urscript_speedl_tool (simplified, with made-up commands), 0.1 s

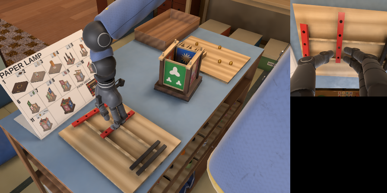R -129 718 645, 0 100 0, 76 0 -65, 28, tips 0 -26 176, 15 24 178, -15 24 178. Base. Camera 797, 0 68 74, 100 0 0

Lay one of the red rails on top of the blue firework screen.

speedl(in_tool([-0.004, 0.001, 0.042, 0.00, 0.00, 0.00]), a=5)
rq_move(209)
set_thumb([0.000, 0.000, 0.000])
set_index([0.000, 0.000, 0.000])
set_middle([0.000, 0.000, 0.000])
set_base([0.000, 0.000, 0.00])
